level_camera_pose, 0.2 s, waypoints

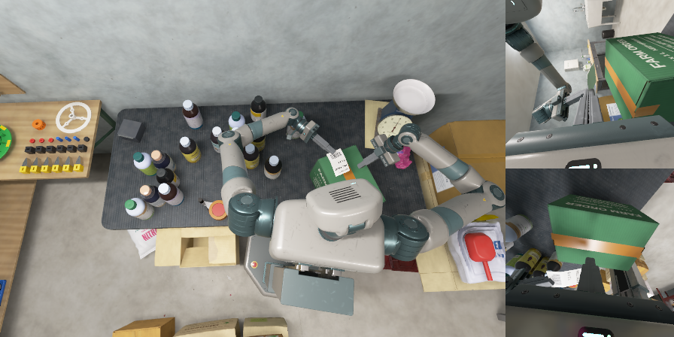R 478 1173 415, -39 91 -15, 36 0 -93, 0. L 352 1171 483, 73 7 -69, -6 100 4, 0. Base. Camera 2279, -2 95 32, 100 2 0
R620793354461591485536500407000 L588793371573507431494600504000 B500500500

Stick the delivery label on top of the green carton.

R616795352460591485535500406000 L591794367569508428495600505000
